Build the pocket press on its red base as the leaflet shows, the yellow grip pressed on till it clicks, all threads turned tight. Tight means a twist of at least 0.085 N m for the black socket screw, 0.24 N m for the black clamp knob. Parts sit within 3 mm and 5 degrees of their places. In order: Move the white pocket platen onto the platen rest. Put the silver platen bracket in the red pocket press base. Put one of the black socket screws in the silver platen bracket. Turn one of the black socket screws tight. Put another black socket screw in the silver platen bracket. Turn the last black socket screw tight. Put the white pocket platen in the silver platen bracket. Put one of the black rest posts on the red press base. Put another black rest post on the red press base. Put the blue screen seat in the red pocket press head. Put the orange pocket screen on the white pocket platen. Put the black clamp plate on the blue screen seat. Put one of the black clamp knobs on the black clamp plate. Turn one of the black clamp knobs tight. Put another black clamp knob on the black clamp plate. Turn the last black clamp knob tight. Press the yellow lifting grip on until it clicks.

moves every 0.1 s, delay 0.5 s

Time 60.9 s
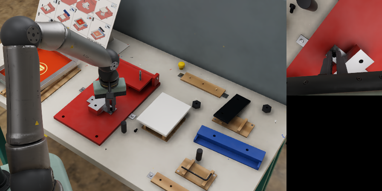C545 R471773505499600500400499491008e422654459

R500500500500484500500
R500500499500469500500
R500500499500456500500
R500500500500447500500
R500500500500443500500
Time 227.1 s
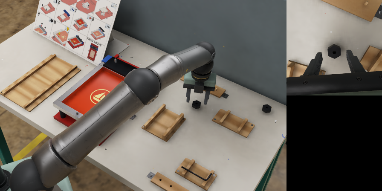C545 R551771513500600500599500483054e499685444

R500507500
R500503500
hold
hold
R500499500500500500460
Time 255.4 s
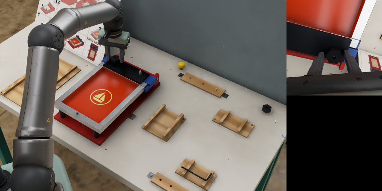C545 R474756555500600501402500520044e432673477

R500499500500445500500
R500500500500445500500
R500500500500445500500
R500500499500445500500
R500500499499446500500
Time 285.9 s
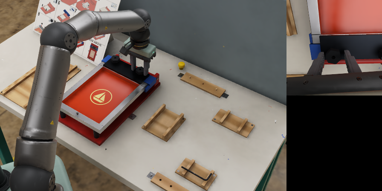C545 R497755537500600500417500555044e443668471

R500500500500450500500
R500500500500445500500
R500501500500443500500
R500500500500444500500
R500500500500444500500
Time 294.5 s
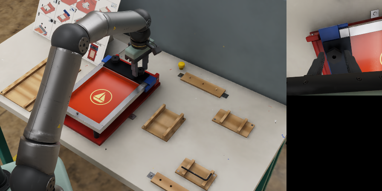C545 R498756537500600500432500427044e451665466

R500500500500444500500
R500500500499444500500
R500500500499443500500
R500500500500444500500
R500500500500444500500
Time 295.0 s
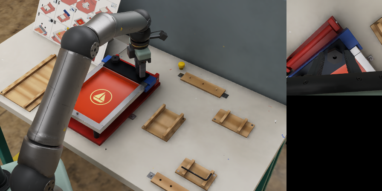C545 R498756537500600500532500405044e458664462

R500501500500443500500
R500501500500444500500
R500500499500444500500
R500500500500443500500
R500500500500444500500
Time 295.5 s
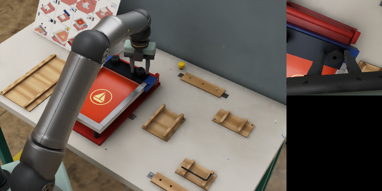C545 R498756537500600500599500484044e465665459

R500500500500444500500
R500500500500443500500
R500500500500444500500
R500500500499444500500
R500500500500444500500
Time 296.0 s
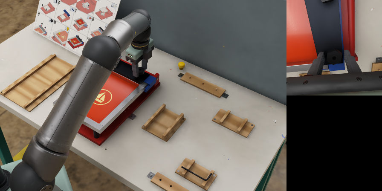C545 R498756537500600500552500586044e473667455

R500500500500444500500
R500500499500450500500
R500500501500459500500
R500501500500475500500
R500500500500491500500
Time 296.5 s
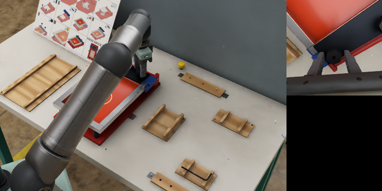C545 R497756537500600500449500586044e480670453

hold
hold
R500500500500500500460
R500500500500500500460
R500500500500500500464
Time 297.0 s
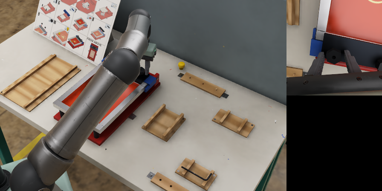C545 R498756537500600500405500532044e485674451

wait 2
R499500500500510501500
R499500500500525501500
R499500500500539500500
R499500500500550500500
R499500500500555500500
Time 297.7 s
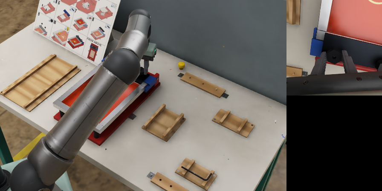C545 R498756537501600500405501530034e485674451

R499500500500556500500
R499500500500556500500
R499500501500556500500
R499500501500556500500
R499500501500556500500
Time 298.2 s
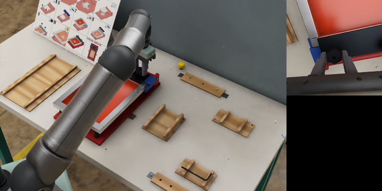C545 R498756537500600500434500576034e482671452

R499500501500556500500
R499500501500556500500
R499500501500556500500
R500500500500556500500
R500500500500556500500
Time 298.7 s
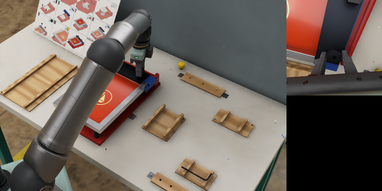C545 R498756537500600500535500594034e475668455

R499500500500556500500
R499500500500556500500
R499500500500556500500
R499500500500556500500
R499500500500556500500
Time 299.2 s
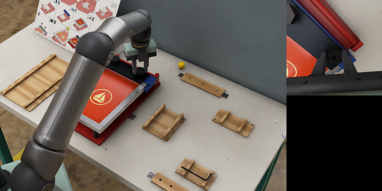C545 R498756537500600500599500515032e467665458

R499500500500556500500
R499500500500556500500
R499500500500556500500
R499500501500556500500
R499500501500556500500
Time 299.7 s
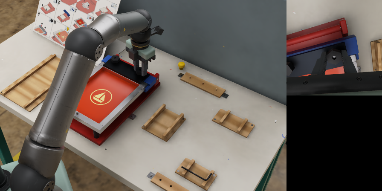C545 R498756537500600500569500427032e460665462

R499500501500556500500
R499500501500556500500
R499500501500556500500
R499500501500555500500
R499500501500554500500
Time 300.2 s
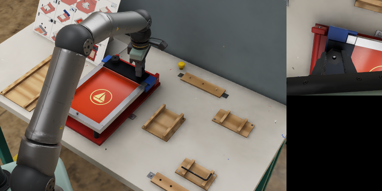C545 R498756537500600500459500409032e453665465

R499500501500548500500
R499500501500540500500
R500500501500530500500
R500500501500520500500
R500500501500512500500
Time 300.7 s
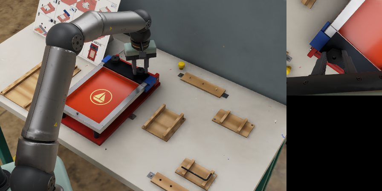C545 R498756537500600500400500492032e446666469

hold
hold
R500500501500503500512
hold
hold
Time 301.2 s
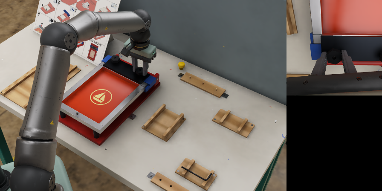C545 R498756537500600500413500550032e442668472

hold
hold
hold
R501492500
R504483502
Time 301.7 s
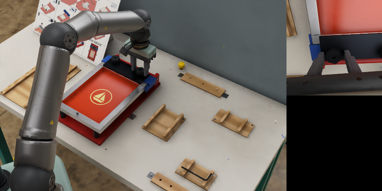C545 R498756537500600500417500556044e442668472

R520478511504497498500
R538480522508493495500
R549487528512489493500
R552494531515486492504
R552501532518484492500
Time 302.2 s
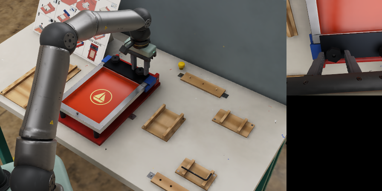C545 R498754537500600500417500557044e442668472

R550509532519483493500
R544520531519484494500
R537531528519485495500
R524538522516487496500
R513538515513491497503
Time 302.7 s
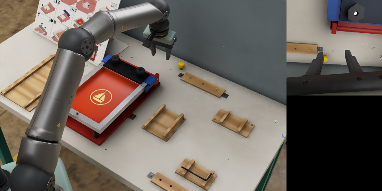C545 R518746549508598517410500543048e454673472

R505530509508495499500
R501520504504497500500
R500509502
hold
R500500500
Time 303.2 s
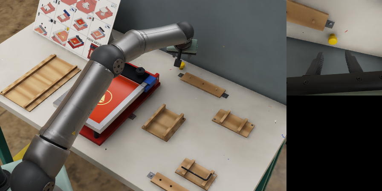C545 R540761565507585552401500514048e474687471

hold
hold
hold
R500504501
R500508503
R500513505
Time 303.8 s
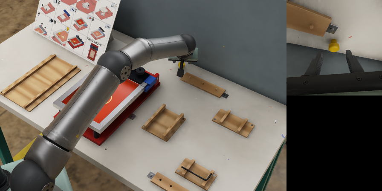C545 R540768567505582557400500510051e479691470

R500515505
R500513504
R500508503
hold
hold
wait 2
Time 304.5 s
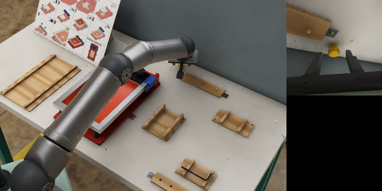C545 R541773569505582557400500510051e480696472

R500500500500500500460
R500500500500500500460
R500500500500500500467
hold
hold
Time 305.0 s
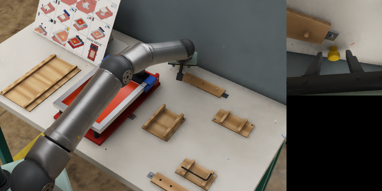C545 R541775569505582557400500510051e480697472

hold
R500491500
R499480499500499500500
R493464495500495500500
R486454489500491500500
R475451480500487500500
R464459472499483500500
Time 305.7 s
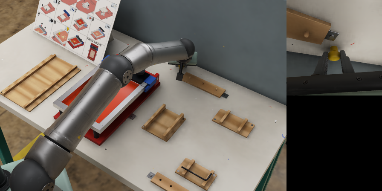C545 R541775569505582557400500510026e480697472

R456470465499480500500
R451480462500478501500
R449488460500477501500
R448494459499475500500e486471474
R448498458499474500500e486476477
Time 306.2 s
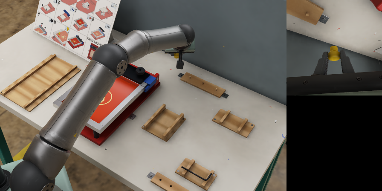C545 R532753563497582558400500494026e477682466

R449499458499474501500
R450499458499474501500
R449500458499474501500
R449500457500474501500
R450500457500475500500
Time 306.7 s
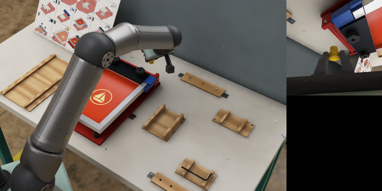C545 R508745544476582552410501457026e469660449

R450500457499476500500
R450500456499477500500
R450502456499478501500
R451504458499480501500
R457508463499484501500
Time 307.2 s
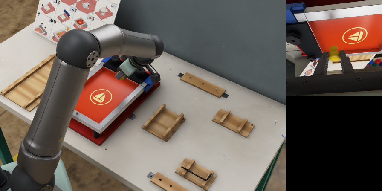C545 R480744520454582535440501420026e461649437

R465512469500489500500
R477514480500493500500
R489513491499496500500
R497508497
hold
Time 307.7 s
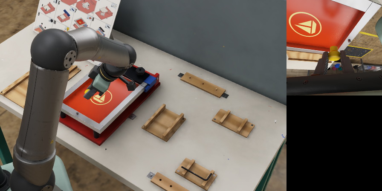C545 R450745495444582511481500402026e450641427

hold
hold
R500501500
R500502500
R501504501
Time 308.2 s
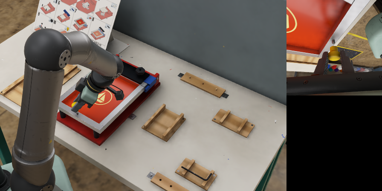C545 R442751487443582505490499401026e447640425

R501506501
R500507500
R500508500
R500507500
R500504500
R500502500
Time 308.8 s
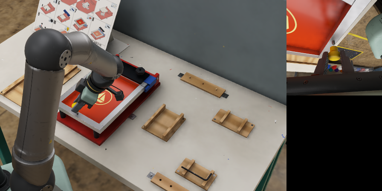C545 R442751487443582506490500401026e447640426

hold
hold
hold
R500501501
R500502501
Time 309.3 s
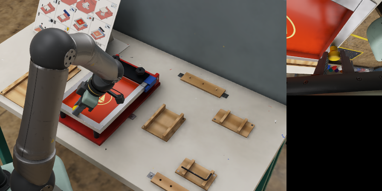C545 R442755487443582505490499401026e449641428

R500503500
R500504500
R500506500
R500508501500500499500
R500510501
R500512501
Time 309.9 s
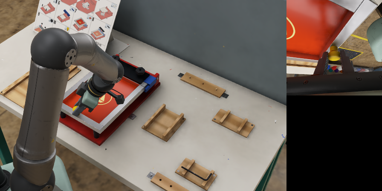C545 R442756487443582505490499401026e450641428

R500513501
R500513501
hold
hold
R500511501
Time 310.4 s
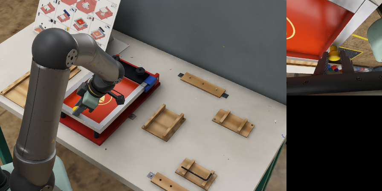C545 R442756487442581506490500400026e450641429

R500509501
R500507501
R500504501
R500501501
R500498501
R500497501
R500496501
hold
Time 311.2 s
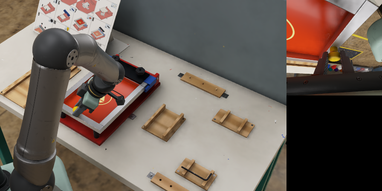C545 R442756487442581506490500400026e451642429

hold
hold
R500500501
R500501501
R500502501
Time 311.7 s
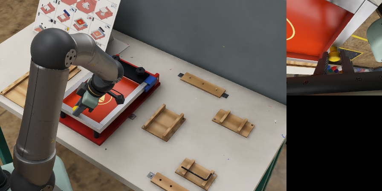C545 R442756487443582505490499400026e449641428

R500503501
hold
hold
R500501501500500500524
hold
hold
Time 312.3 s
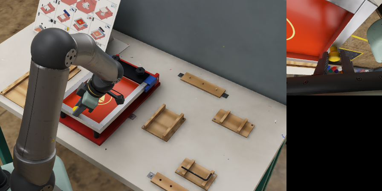C545 R442756487443582505490500400026e450641428

hold
R500496500
R500490500
R499478498
R496465495
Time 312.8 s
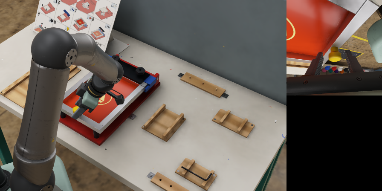C545 R442757487444582505490500400050e450641429

R494456492
R493453491
R493455491500500501500
R494460492
R495469493
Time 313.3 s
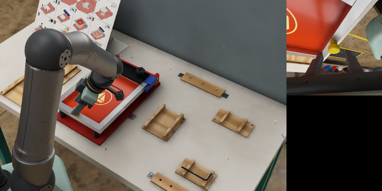C545 R442749487443582505490500400050e447640426

R497480496
R498490498
hold
hold
R500500500
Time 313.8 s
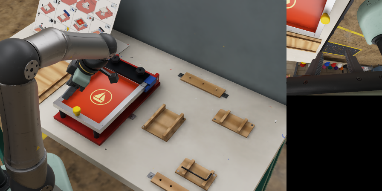C545 R438726482443582506490500401050e433635410

hold
hold
hold
hold
hold
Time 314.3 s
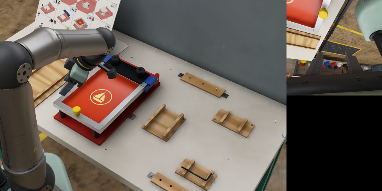C545 R438722481443582506490500401050e430634407

hold
hold
hold
hold
hold
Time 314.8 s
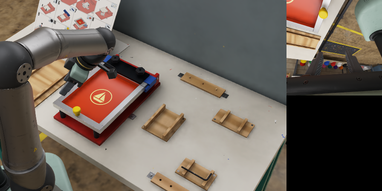C545 R438722481443582506490500401050e430634407

done
